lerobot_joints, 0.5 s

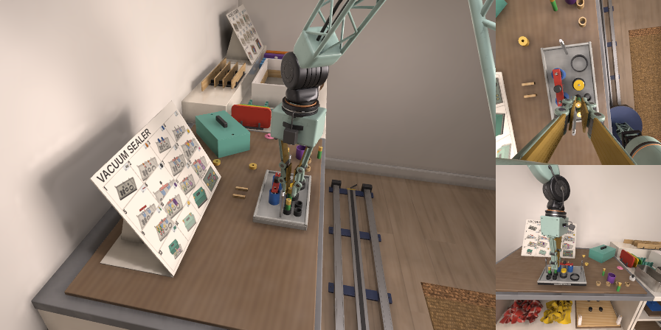R joints 54 29 113 0 38 49, 425 -553 101, 0 0 -100, -97 24 0, 13. Torso joints 69. Base. Camera 387 225 674, 17 -82 -55, -97 -22 2
{"j1.pos": 54.5, "j2.pos": 29.2, "j3.pos": 112.8, "j4.pos": 0.0, "j5.pos": 38.3, "j6.pos": 49.5, "grip.pos": 7, "t1.pos": 68.9, "forward.pos": 0.0, "left.pos": 0.0, "turn_left.pos": 0.0}

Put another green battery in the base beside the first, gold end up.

{"j1.pos": 54.5, "j2.pos": 29.5, "j3.pos": 113.1, "j4.pos": 0.0, "j5.pos": 37.7, "j6.pos": 49.4, "grip.pos": 6, "t1.pos": 68.9, "forward.pos": 0.0, "left.pos": 0.1, "turn_left.pos": 0.0}
